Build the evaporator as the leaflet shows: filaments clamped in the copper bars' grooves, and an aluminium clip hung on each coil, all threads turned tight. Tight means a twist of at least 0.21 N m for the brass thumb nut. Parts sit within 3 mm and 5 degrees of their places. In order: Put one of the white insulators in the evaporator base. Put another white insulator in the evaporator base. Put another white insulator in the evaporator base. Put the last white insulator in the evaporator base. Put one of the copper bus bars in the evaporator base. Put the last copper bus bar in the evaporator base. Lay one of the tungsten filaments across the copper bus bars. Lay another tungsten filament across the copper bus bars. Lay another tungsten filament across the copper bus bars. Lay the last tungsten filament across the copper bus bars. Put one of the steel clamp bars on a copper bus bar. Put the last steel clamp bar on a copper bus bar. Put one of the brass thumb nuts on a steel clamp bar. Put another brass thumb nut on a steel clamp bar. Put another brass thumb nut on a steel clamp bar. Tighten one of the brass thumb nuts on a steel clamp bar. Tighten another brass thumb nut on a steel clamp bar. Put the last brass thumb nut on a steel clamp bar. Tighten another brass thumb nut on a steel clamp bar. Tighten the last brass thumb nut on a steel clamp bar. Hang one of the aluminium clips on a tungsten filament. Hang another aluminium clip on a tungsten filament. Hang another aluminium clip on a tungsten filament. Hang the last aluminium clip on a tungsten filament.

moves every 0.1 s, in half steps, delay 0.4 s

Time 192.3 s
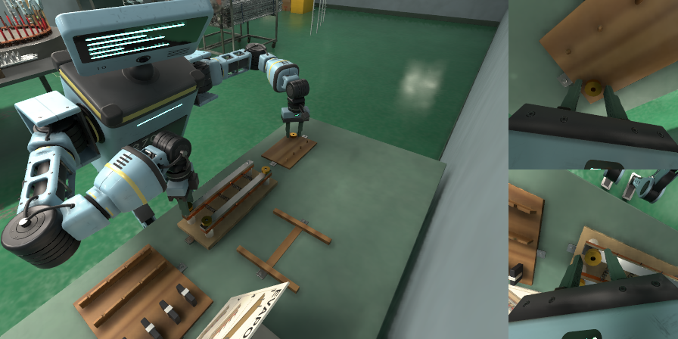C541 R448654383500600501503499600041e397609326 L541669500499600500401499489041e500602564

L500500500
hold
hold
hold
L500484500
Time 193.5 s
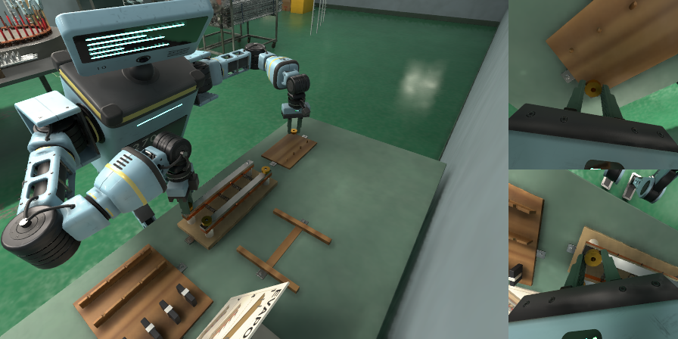C541 R448654383500600501503499600029e397609326 L542661500499600500401499489029e499602565

L446480429500424500500
Re500498500 L443496423500422502500e539482458
L440502422500422502500
L440500420498422500500
L438504420498422500500
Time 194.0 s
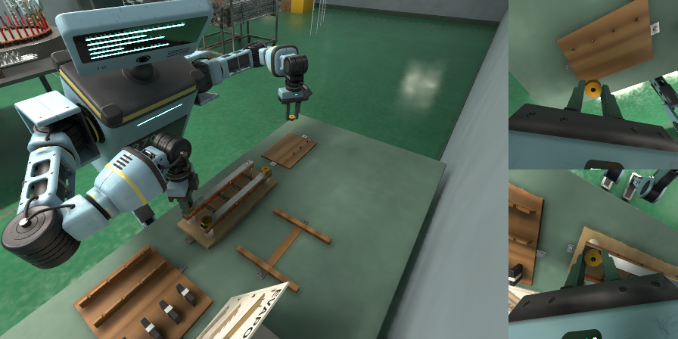C541 R448654383500600501503499600029e397609326 L536643493500600500406500466029e503600562

L440502422498420500500
L440500420500420500500e542472423
L440502420500422500500
L438502420498420500500
L438502420498418502500
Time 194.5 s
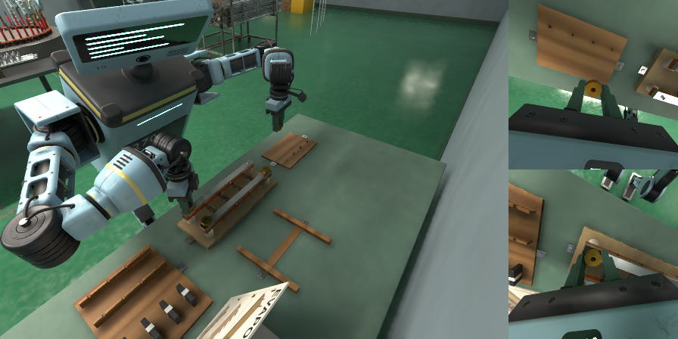C541 R448654383500600501503499600029e397609326 L520643471500600501451500413029e514595548

L443502425498418502500e521474404
L450504432500420500500
L462510450500440500500
L473522466498472500500
L486524482
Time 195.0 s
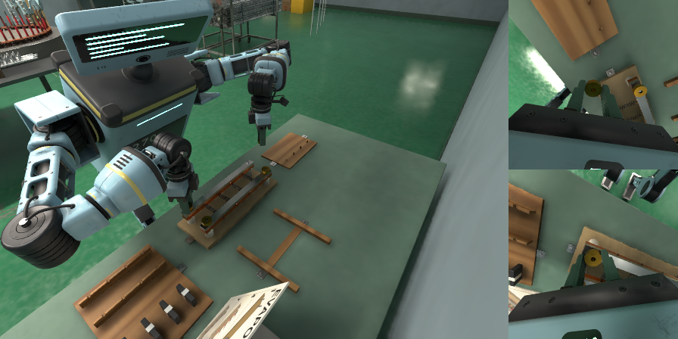C541 R448654383500600501503499600029e397609326 L502643448499600501530501405029e525587519

L495512493
L500504500
hold
hold
hold
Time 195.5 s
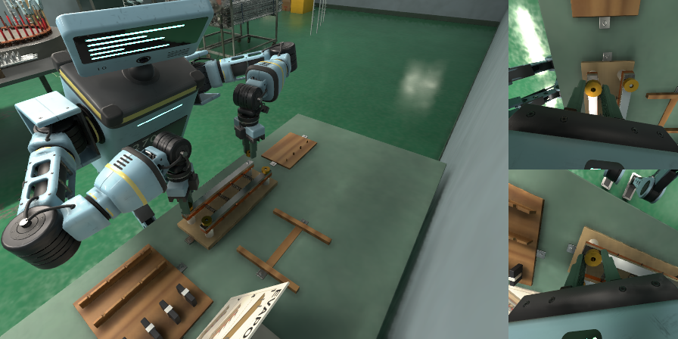C541 R448654383500600501503499600029e397609326 L494648437500600501561501420029e527587507

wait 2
L498502498
L495506497
L493508495
L493508495
L495508497
L495510497
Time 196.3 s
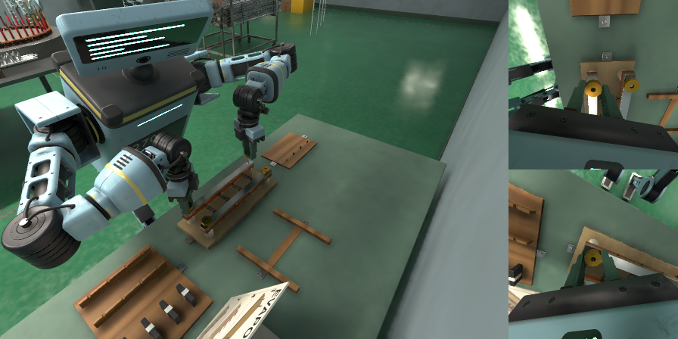C541 R448654383500600501503499600029e397609325 L494648437500600501560501420029e527587507

L498510498
L498510498
L500510500
L500510500
L500510500
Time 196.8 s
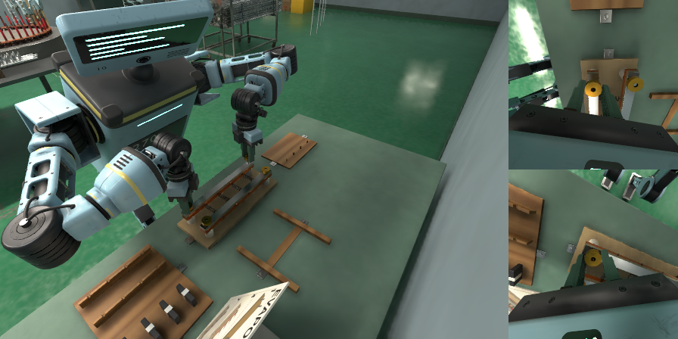C541 R448654383500600501503499600029e397609326 L493650436500600501560501420029e527588505

L500508500
L500500500
hold
hold
hold
